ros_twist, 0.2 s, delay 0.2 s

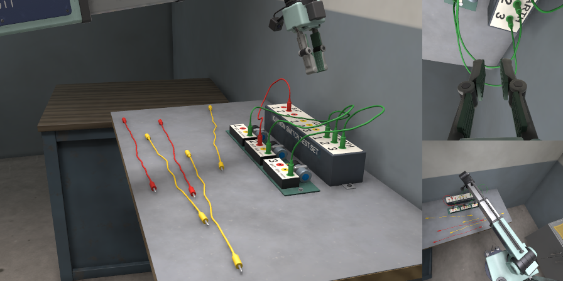R 837 131 259, 16 -35 -92, 93 36 2, 19. Base. Camera 343 -805 478, 25 90 -35, 96 -27 0

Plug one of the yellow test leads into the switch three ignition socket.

twist: {linear: {x: -0.130, y: -0.134, z: -0.016}, angular: {x: 0.37, y: 0.44, z: 1.16}}
gripper: {position: 0.019}
cmd_vel: {linear: {x: 0.000, y: 0.000}, angular: {z: 0.00}}
